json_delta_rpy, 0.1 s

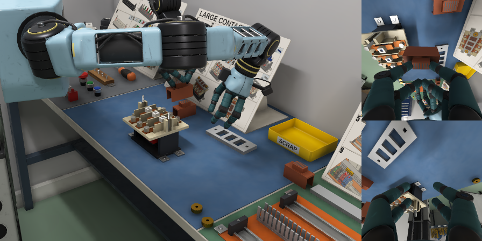R 482 -202 129, -38 12 -92, -28 -96 -1, 43, tips 18 -30 131, 19 30 131, -19 29 131, -19 -29 131. L 436 -43 170, 11 -41 -91, 98 19 3, 28, tips 19 20 130, 19 -24 131, -19 -6 125, -19 6 125. Base. Camera 9 -1178 681, 31 83 -47, 94 -34 3

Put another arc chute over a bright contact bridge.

{"right": {"position": {"x": 11.8, "y": -11.1, "z": -2.7}, "rotation": {"roll": 0.1, "pitch": 0.0, "yaw": -10.1}}, "left": {"position": {"x": -18.4, "y": -10.3, "z": 1.2}, "rotation": {"roll": -0.7, "pitch": -0.5, "yaw": 1.2}, "grip": 0.12, "index": {"index_x": 0.0, "index_y": 1.0, "index_z": -1.0}}}
